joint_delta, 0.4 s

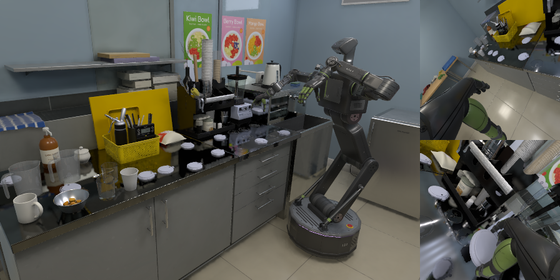R joints 31 90 -46 127 34 -74 86, 405 -454 183, 8 -14 -99, 79 -59 15, 57, tips 15 -2 125, 15 95 126, 6 44 67, -10 41 60, -21 40 54. L joints 109 62 -78 124 81 -91 61, 427 226 390, 0 0 -100, -100 0 0, 96, tips 15 12 123, 21 -106 124, 4 -106 125, -13 -107 122, -28 -104 102. Torso joints 472. Base. Camera 1382 1591 707, -26 -91 -33, -96 27 2

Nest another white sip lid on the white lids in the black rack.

R607434555410556541275485t499505501i500494501m500500499r500501499l500501499 L501500501500501499500500 T499 B500500500
